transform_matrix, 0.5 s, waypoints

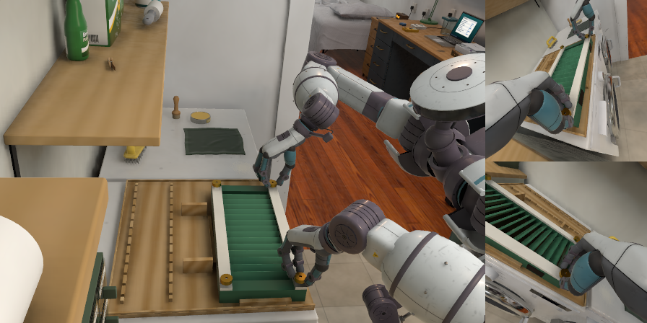R 569 -168 80, 3 1 -100, 100 2 3, 18, tips 21 39 152, 33 79 154, 9 77 153. L 578 246 80, 2 -3 -100, -55 84 -3, 19, tips 23 -38 153, 34 -75 154, 9 -80 154. Base. Camera 873 1059 825, -14 -87 -48, -99 13 7
right matrix: -0.023 0.999 0.027 0.569 1.000 0.023 0.013 -0.168 0.012 0.027 -1.000 0.080; gripper: 0.018; thumb: 0.021 0.039 0.152; index: 0.033 0.079 0.154; middle: 0.009 0.077 0.153
left matrix: -0.836 -0.548 0.021 0.578 -0.549 0.836 -0.025 0.246 -0.003 -0.032 -0.999 0.080; gripper: 0.019; thumb: 0.023 -0.038 0.153; index: 0.034 -0.075 0.154; middle: 0.009 -0.080 0.154
base: 0.000 0.000 0.000

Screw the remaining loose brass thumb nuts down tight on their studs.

right matrix: 0.611 0.791 0.027 0.570 0.791 -0.611 -0.028 -0.166 -0.005 0.038 -0.999 0.079; gripper: 0.003; thumb: 0.024 0.048 0.151; index: 0.033 0.074 0.153; middle: 0.009 0.074 0.152
left matrix: -0.999 0.035 -0.012 0.580 0.036 0.999 -0.040 0.249 0.011 -0.040 -0.999 0.079; gripper: 0.004; thumb: 0.019 -0.044 0.152; index: 0.033 -0.075 0.154; middle: 0.009 -0.078 0.153
